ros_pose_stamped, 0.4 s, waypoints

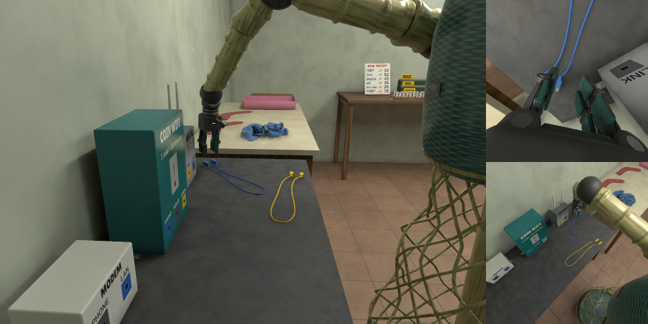R 821 -495 90, 9 -10 -99, 82 57 2, 40. Base. Camera 661 871 502, 1 -95 -33, -100 -1 0
pose: {position: {x: 0.8210, y: -0.4947, z: 0.0903}, orientation: {x: 0.461, y: 0.885, z: -0.022, w: 0.061}}
gripper: {position: 0.0402}
base: {forward: 0.0000, left: 0.0000, turn_left: 0.000}

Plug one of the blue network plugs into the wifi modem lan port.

pose: {position: {x: 0.8271, y: -0.5017, z: 0.0690}, orientation: {x: 0.456, y: 0.887, z: -0.031, w: 0.071}}
